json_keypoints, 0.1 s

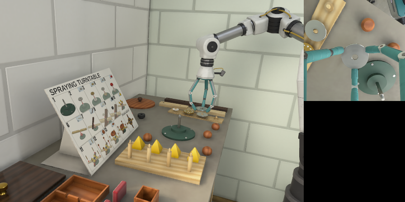R 499 61 894, 0 0 -100, -58 81 0, 52, tips 0 -32 199, 28 16 199, -27 16 199. Base. Camera -296 874 1270, 79 -53 -30, -54 -84 5
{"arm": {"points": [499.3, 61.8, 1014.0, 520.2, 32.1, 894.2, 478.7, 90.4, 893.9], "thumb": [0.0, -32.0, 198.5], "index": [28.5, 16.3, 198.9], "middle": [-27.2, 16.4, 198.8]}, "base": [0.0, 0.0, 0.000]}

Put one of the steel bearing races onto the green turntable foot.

{"arm": {"points": [490.7, 128.1, 1027.0, 507.5, 104.9, 907.1, 474.4, 151.4, 907.0], "thumb": [0.0, -21.7, 196.2], "index": [11.1, 6.9, 194.0], "middle": [-11.6, 9.0, 194.8]}, "base": [0.0, -0.1, 0.000]}
